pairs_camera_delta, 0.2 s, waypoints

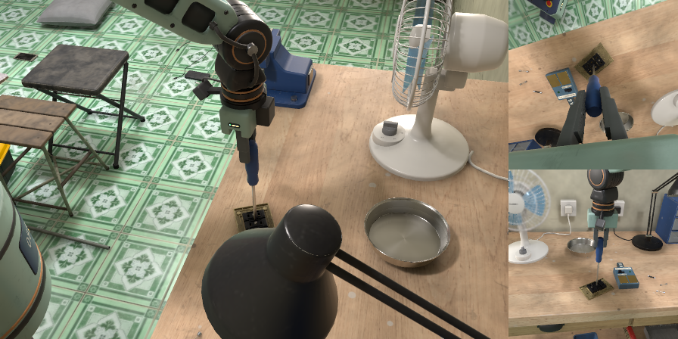R -10 -18 873, 5 72 69, 32 -66 67, 19. Camera 775, -5 -72 -69

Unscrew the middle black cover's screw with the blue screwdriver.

position x=+2 y=-2 z=+1 rotation rx=+2.1 ry=+28.5 rz=+27.2 grip=-19
